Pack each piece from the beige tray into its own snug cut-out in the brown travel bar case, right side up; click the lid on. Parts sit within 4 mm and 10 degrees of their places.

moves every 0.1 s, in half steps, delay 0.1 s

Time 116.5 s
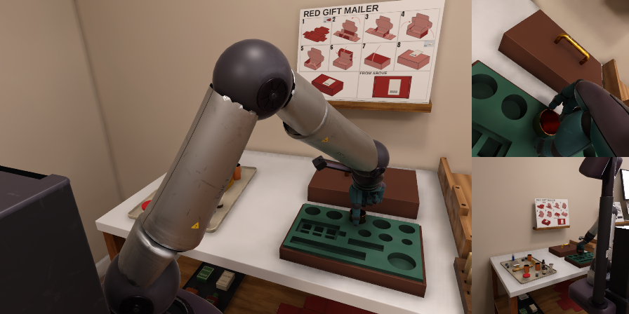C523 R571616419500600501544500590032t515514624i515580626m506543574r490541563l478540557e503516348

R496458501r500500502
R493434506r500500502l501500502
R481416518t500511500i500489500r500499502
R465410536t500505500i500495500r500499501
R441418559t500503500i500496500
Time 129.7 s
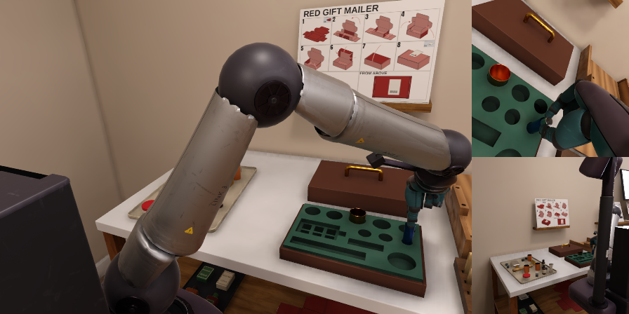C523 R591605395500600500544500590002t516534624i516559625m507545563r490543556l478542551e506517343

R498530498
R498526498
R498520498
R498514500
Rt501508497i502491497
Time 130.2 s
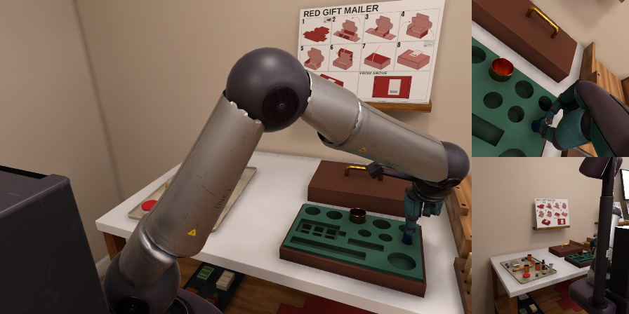C523 R591611395499600500544500590002t516534624i516559625m507545563r490543556l478542551e508519343

Rt500503499i500497499
R498498498t500499500i500501500
Rt500497500i499503500
Rt500495500i499505500
Rt500493500i499507500m500499505r500498503l500498504
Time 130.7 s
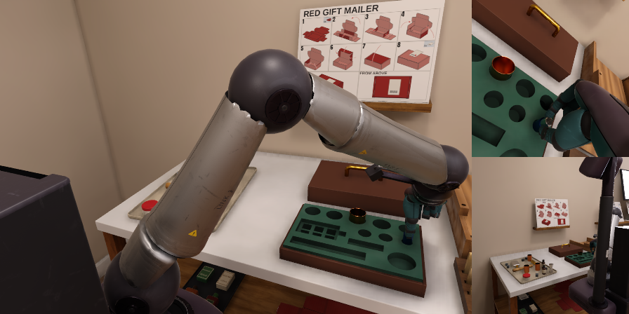C523 R591611395500600500544500590006t515532624i515561625m507545563r490543556l478542551e508519343

Rt500495500i500505500m500499504r501497504l500499503
Rm500499508r500498506l501498506
Rm500500505l501499504
Rl501499504
Rm499500502r500500502
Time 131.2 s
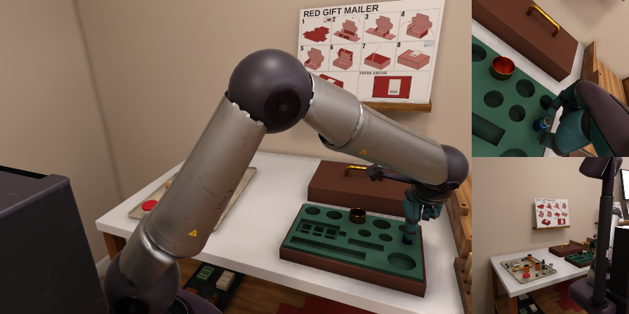C523 R591611395500600500544500590014t515526624i515568625m507544571r490540563l479539558e508519343

R498490500m499500502r500500502l500500502
R498478498m500500502r500500502
R492458502m500500502r500500502
R482438504m500500502
R458428513t500490500i500510500
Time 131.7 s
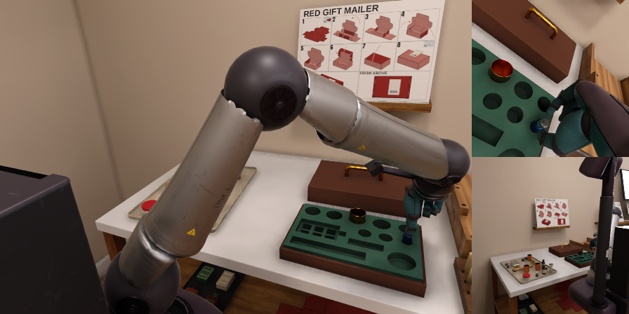C523 R590606395500600500544500590014t515526624i515568625m506543574r490540566l478539560e506517343

R427428521
R396442532
R375456538
R364474542
R360484543
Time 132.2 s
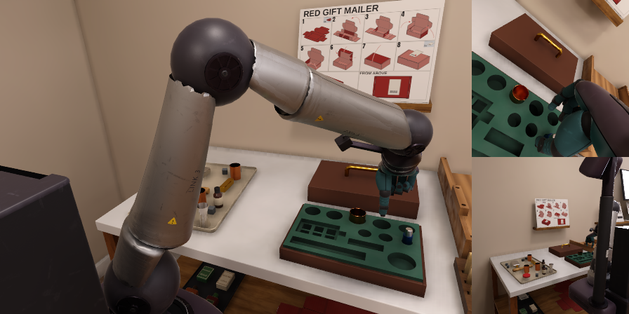C523 R571595401500600500544500590029t515516624i515578625m506543574r490540566l478539560e488508344

R358492544
R358496544
R356498544
R356498544
R356498544
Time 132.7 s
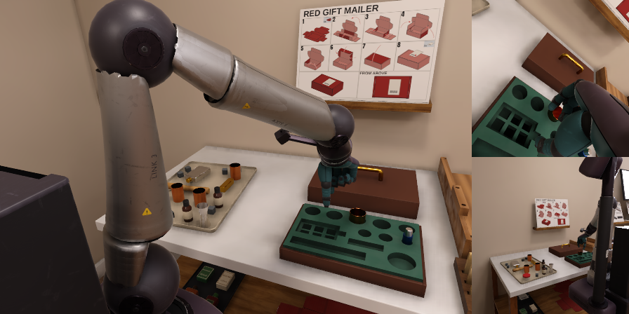C523 R543594410500600500544500590029t515516624i515578625m506543574r490540566l478539560e466503344

R358498544
R360498543
R360498543
R358498546e412510477
R358500544e414512477
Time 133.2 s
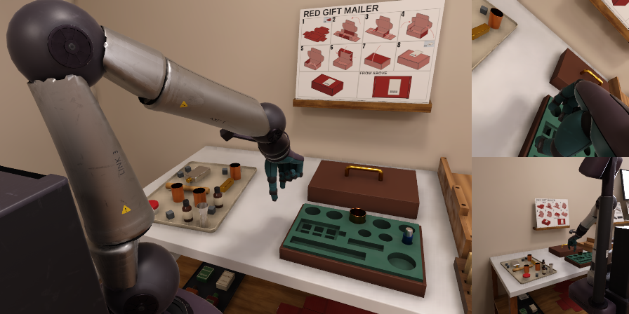C523 R514594420500600500544500590029t515516624i515578625m506543574r490540566l478539560e447503340

R358500544e418516478
R360502543e430516476
R360504545e449514472
R362510543e472510471
R370518541e491504477
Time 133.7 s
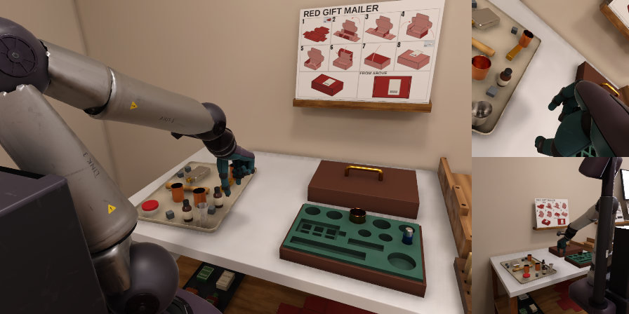C523 R486595429500600500544500590029t515516624i515578625m506543574r490540566l478539560e434506335

R383528536e506500491
R408540529e520494506
R439550519e531492520
R468548511e533490524
R487536505e529492521
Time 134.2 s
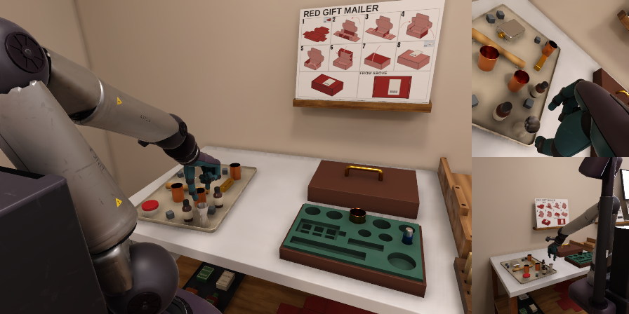C523 R468603434500600500544500590029t515516624i515578625m506543574r490540566l478539560e437505336

R496522501e521494514
hold
hold
hold
hold
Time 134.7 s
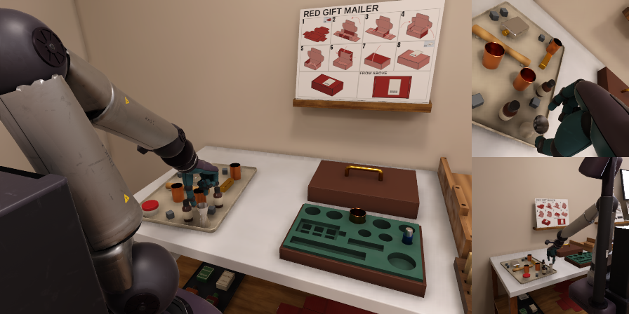C523 R468605435500600500544500590029t515516624i515578625m506543574r490540566l478539560e439504338

hold
hold
R504500499
R506500499
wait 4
R502514500
R504530499
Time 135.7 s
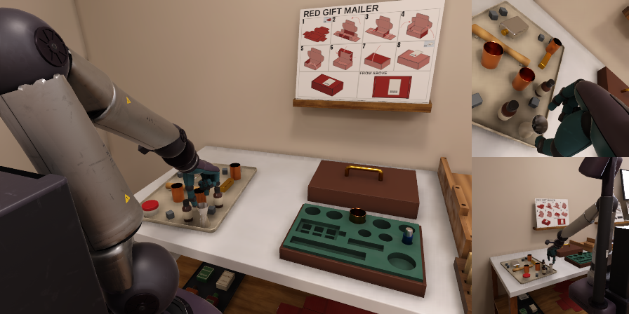C523 R468606435500600500544500590029t515516624i515578625m506543574r490540566l478539560e440504338

R504546501
R504552501
R502550500
R500546500t500506500i500495500
R500534498
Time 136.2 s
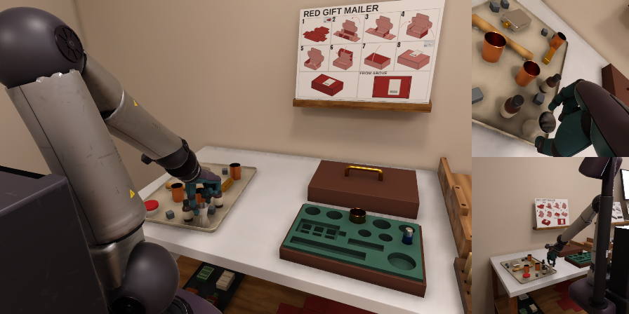C523 R469614435500600500544500590029t515516624i515577625m506543574r490540566l478539560e440504347

R502524498i500495500
R502514498t500504500i500495500
Rt500503500i500495500
Rt500503500i500495500
Rt500504500i500495500
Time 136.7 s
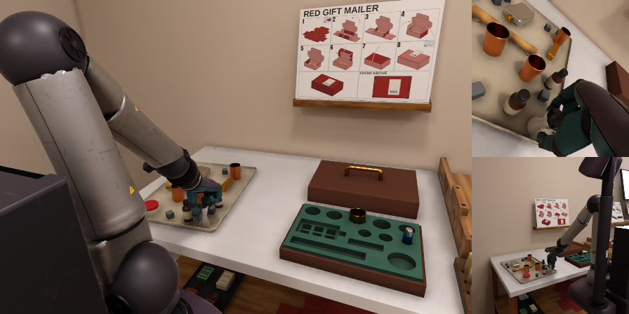C523 R469618435500600501544500590017t515524624i516569626m506543573r490540566l478539560e439504350

Ri500495500
Rt500504500i500494500
Rt500504500i500494500
Rt500504500i500494500
Rt499504500i500494500
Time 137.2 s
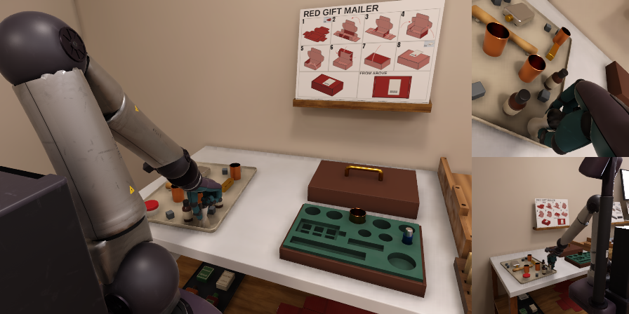C523 R469618435500600501544500590008t515529624i516561626m506543573r490540566l478539560e439504350

R502500498t499500500i500497499
R502488498t500504499i501493498m500501500r500500499l500500499
R502474498t501509497i502490496m500500498r500500497l501500497
R505456497500502500500t502512497i502488496m500500497
R509446496i502489496m500500497r500500497l501501497
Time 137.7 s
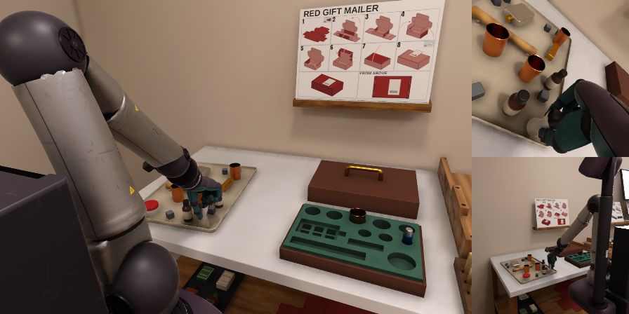C523 R469616435500600500544500590006t515530624i516558625m506544572r490540564l479539558e440504347

R515440495500504500500t501513497m500500497r500500497l501500497
R531436492500506500500m500500497l501500498e498502449
R560432484500510500500i501489496m500500497r500500497l500500498e493504455
R591434477500512500500
R619444471500514502500t502511497i502488496m500500497r500501497l500500498
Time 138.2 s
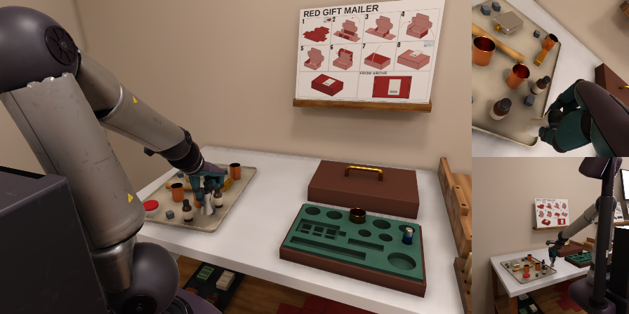C523 R475604434500600501548499588005t515531624i516559625m506544567r490540560l479540554e441504337

R638460467500516502500
R648476465500518500500m500500497r500501498l500501498
R650486465500518500500
R652492465500518498500
R652494463500516500500m500501499r500501499l500501499
